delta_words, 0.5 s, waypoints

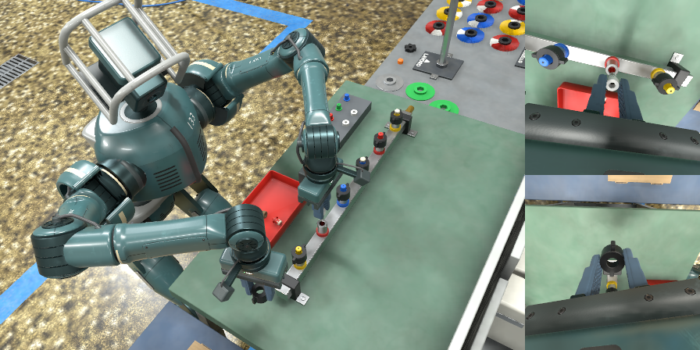R -96 831 449, 0 100 0, -94 0 34, 31. L 37 846 647, 0 100 1, -55 0 -83, 18. Base. Camera 986, -8 74 67, 99 11 0

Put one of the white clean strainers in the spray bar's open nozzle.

R right 0 close 31 L right 1 down 8 tipaway 0 close 6 B500500500
